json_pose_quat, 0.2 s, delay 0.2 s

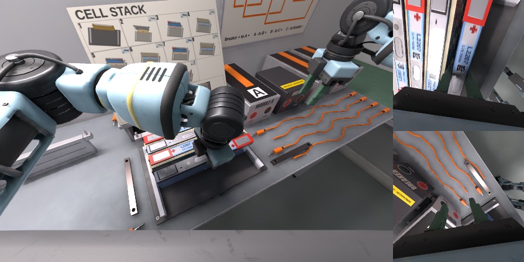R 564 -362 187, 1 0 -100, -100 7 -1, 50. L 396 -31 89, 16 8 -98, -89 -42 -18, 32. Base. Head 0 50. Camera 183 0 462, 64 0 -77, 0 -100 0
{"right": {"position": [0.564, -0.362, 0.187], "rotation": [0.003, -0.682, 0.731, -0.004], "gripper": 0.050}, "left": {"position": [0.396, -0.031, 0.089], "rotation": [0.076, -0.840, 0.535, -0.046], "gripper": 0.032}, "base": [0.000, 0.000, 0.000], "head": [0.000, 0.873]}

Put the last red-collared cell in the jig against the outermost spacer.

{"left": {"position": [0.392, -0.032, 0.097], "rotation": [0.084, -0.842, 0.531, -0.050], "gripper": 0.047}}
